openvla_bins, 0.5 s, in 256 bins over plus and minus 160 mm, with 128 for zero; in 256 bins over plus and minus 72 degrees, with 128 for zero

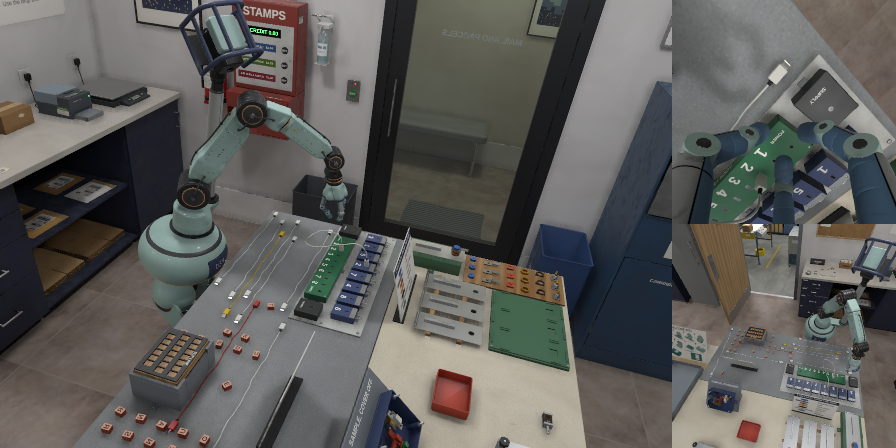R 1 -34 1998, 4 83 56, 100 1 -9, 30, tips 0 -23 147, 20 11 147, -20 11 146. Base. Camera 2023, 8 -85 -53

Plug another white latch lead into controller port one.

109 136 173 124 139 140 59 128 128 128 128 128 128 128 128 128 128 128 128
